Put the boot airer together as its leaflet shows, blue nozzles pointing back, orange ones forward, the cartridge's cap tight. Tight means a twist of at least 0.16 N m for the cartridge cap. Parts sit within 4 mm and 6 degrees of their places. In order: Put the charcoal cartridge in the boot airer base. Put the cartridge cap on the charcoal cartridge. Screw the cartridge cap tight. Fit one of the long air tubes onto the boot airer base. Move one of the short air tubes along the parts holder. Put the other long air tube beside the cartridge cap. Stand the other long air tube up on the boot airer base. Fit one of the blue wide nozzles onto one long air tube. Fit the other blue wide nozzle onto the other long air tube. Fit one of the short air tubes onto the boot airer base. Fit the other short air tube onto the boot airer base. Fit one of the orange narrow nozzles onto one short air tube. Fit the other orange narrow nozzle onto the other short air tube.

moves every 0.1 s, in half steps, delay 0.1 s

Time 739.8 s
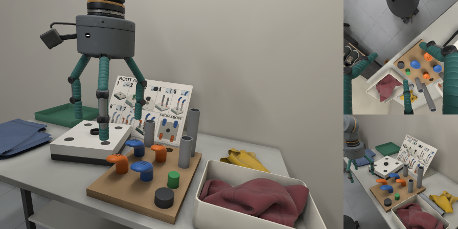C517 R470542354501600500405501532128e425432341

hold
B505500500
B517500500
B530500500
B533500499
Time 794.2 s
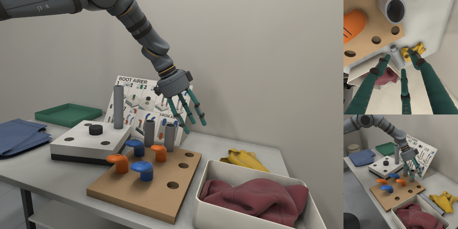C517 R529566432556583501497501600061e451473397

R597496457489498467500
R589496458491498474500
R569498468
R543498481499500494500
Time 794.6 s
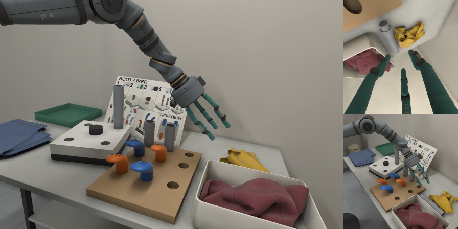C517 R547566423571571496496509599061e456480395

R520498492
hold
hold
hold
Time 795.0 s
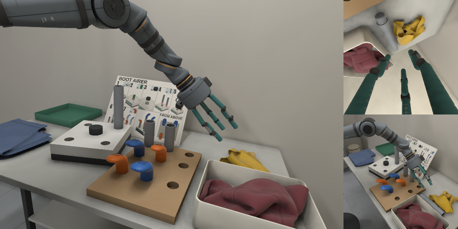C517 R551565421572570496497509599061e459483393

R501506498
R500516500e502516497
R500530500e502530497
R500544500e500542500
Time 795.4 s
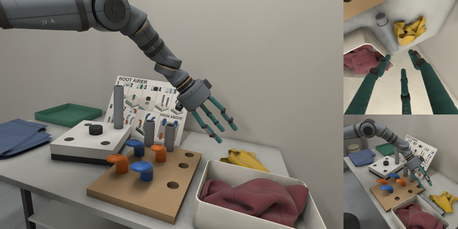C517 R551568421572570496497510599061e459485393

R500548500e500546500
R499548502e500546500
R500540500e500542500
R500542500e500542500
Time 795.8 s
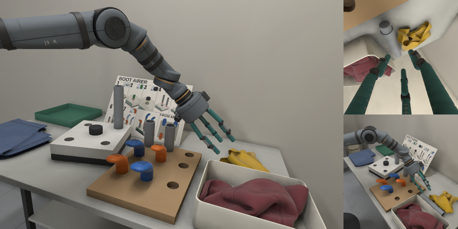C517 R551577421572570496497510599061e459495393

R500540500e500540500
R502538501e500538500
R500536500e500536500
R500530500e498534499
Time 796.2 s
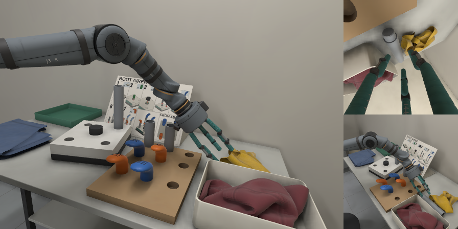C517 R551587421572570496497509599061e459504393

R500518500e498522499
hold
hold
hold
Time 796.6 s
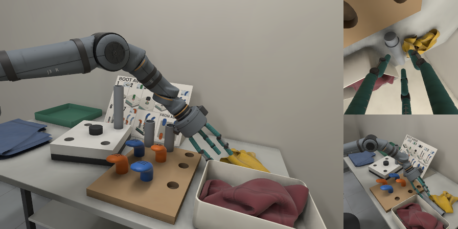C517 R551590421572569496497509600061e459508393

hold
hold
R499520502
R499538502
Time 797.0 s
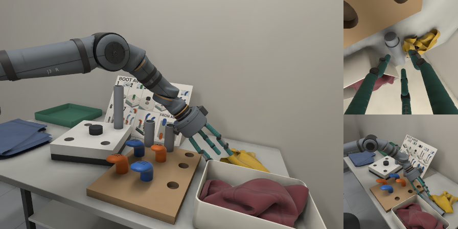C517 R551591421572569496497509600061e459508393

R500540500
R500534500
R500526500
R500518500
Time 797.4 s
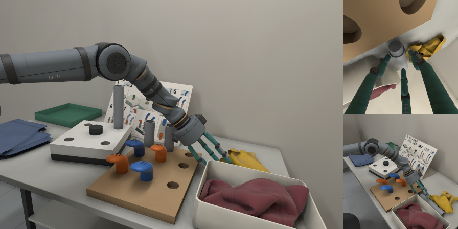C517 R551598421572570496497510599061e460514394

R500510500
hold
R500502500499500502479
hold
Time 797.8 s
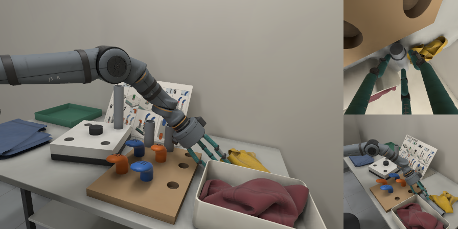C517 R551600421572570496497510599061e460516394

R500502500500500500500
hold
hold
hold
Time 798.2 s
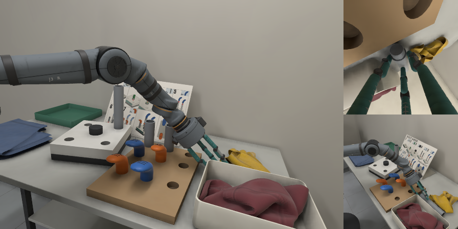C517 R551601421571570495497510599049e460516394

hold
hold
R500494500
R500484500
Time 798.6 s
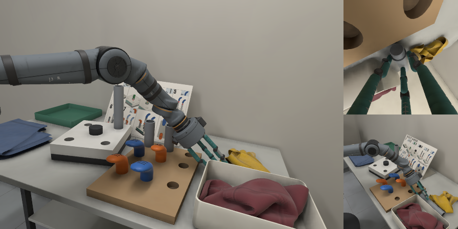C517 R551601421571570495497510599049e460516394

R500472500
R500458500
R500462500
hold
